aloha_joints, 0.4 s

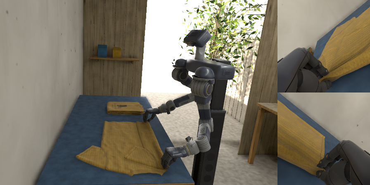R joints -13 -54 12 119 -13 -1 25, 310 -238 829, 47 0 -88, 88 0 47, 0, tips 16 36 125, 22 51 126, 4 52 126, -13 48 122, -28 50 109. L joints 35 -23 30 107 75 -65 -81, 309 379 829, 47 0 -88, -88 0 -47, 0, tips 15 -31 123, 21 -47 124, 3 -46 125, -13 -48 122, -27 -50 109. Torso joints 603. Base. Camera 619 1414 1494, -14 -96 -25, -99 12 7
[0.611, -0.407, 0.531, 1.874, 1.314, -1.135, -1.420, 0.00, 0.015, -0.031, 0.123, 0.021, -0.047, 0.124, 0.003, -0.046, 0.125, -0.013, -0.048, 0.122, -0.027, -0.050, 0.109, -0.223, -0.942, 0.217, 2.077, -0.230, -0.023, 0.429, 0.00, 0.016, 0.036, 0.125, 0.022, 0.051, 0.126, 0.004, 0.052, 0.126, -0.013, 0.048, 0.122, -0.028, 0.050, 0.109, 0.603, 0.000, 0.000, 0.000]

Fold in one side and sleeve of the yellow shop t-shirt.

[0.615, -0.413, 0.543, 1.885, 1.319, -1.150, -1.417, 0.37, 0.015, -0.020, 0.124, 0.020, -0.071, 0.125, 0.005, -0.069, 0.125, -0.012, -0.070, 0.122, -0.028, -0.075, 0.110, -0.215, -0.960, 0.212, 2.088, -0.231, -0.016, 0.427, 0.44, 0.015, 0.016, 0.124, 0.020, 0.075, 0.125, 0.004, 0.076, 0.125, -0.013, 0.072, 0.122, -0.028, 0.074, 0.110, 0.603, 0.000, 0.000, 0.000]
